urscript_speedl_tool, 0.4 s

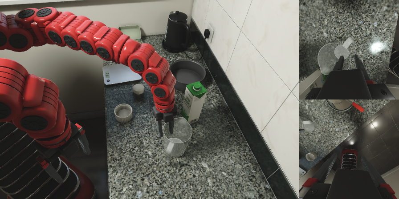R -188 516 233, 0 100 0, -58 0 -82, 80. L 71 729 461, 9 99 -15, -95 4 -32, 34. Camera 891, 1 75 66, 100 -1 0

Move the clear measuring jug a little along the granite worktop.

speedl(in_tool([0.000, 0.000, 0.000, 0.00, 0.00, 0.00]), a=5) # right
rq_move(0) # right
speedl(in_tool([-0.014, 0.001, 0.074, 0.00, 0.00, 0.00]), a=5) # left
rq_move(145) # left
